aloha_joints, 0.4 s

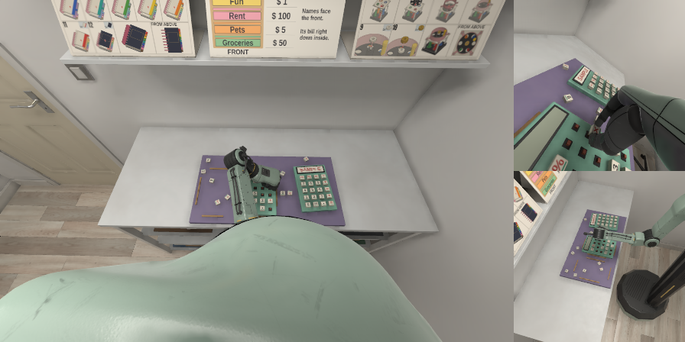R joints -30 12 89 -42 -108 94, 534 99 920, 2 -8 -100, 25 -96 8, 8, tips 20 37 149, 22 73 150, 9 54 76, -14 52 67. Torso joints 788. Base. Camera 95 21 1754, 50 16 -85, 31 -95 0
[-0.524, 0.203, 1.555, -0.742, -1.887, 1.648, 0.07, 0.020, 0.037, 0.149, 0.022, 0.073, 0.150, 0.009, 0.054, 0.076, -0.014, 0.052, 0.067, 0.788, 0.000, 0.000, 0.000]

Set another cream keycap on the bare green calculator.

[-0.527, 0.200, 1.522, -0.744, -1.850, 1.661, 0.00, 0.022, 0.049, 0.146, 0.023, 0.062, 0.147, 0.009, 0.053, 0.077, -0.014, 0.052, 0.067, 0.788, 0.000, 0.000, 0.000]
